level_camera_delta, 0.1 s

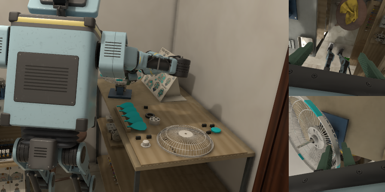R -63 612 1747, -21 80 57, 32 60 -73, 23. L -566 512 1719, 0 100 0, 97 0 23, 110. Base. Camera 754, 3 37 93, 100 -7 0

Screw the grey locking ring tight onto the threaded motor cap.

R505480485 L500500500 B500500500
